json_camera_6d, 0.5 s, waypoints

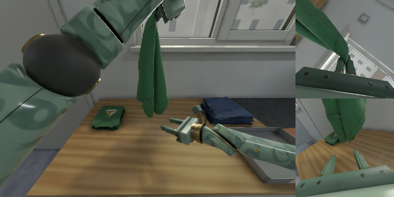R 92 117 458, -67 -3 74, 70 -37 61, 55. L 29 -293 354, -22 -18 96, -44 -86 -26, 7. Base. Head 0 32. Camera 504, 0 -85 -53
{"right": {"position": [0.092, 0.117, 0.458], "rotation": [-0.258, -0.929, -0.267, 0.698, -0.370, 0.613], "gripper": 0.055}, "left": {"position": [0.029, -0.293, 0.354], "rotation": [-0.869, 0.482, -0.110, -0.442, -0.857, -0.265], "gripper": 0.007}, "base": [0.000, 0.000, 0.000], "head": [0.000, 0.558]}

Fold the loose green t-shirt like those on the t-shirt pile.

{"right": {"position": [0.039, 0.109, 0.500], "rotation": [-0.258, -0.929, -0.267, 0.698, -0.370, 0.613], "gripper": 0.055}, "left": {"position": [0.030, -0.293, 0.354], "rotation": [-0.869, 0.483, -0.110, -0.442, -0.857, -0.266], "gripper": 0.007}, "base": [0.000, 0.000, 0.000], "head": [0.000, 0.558]}
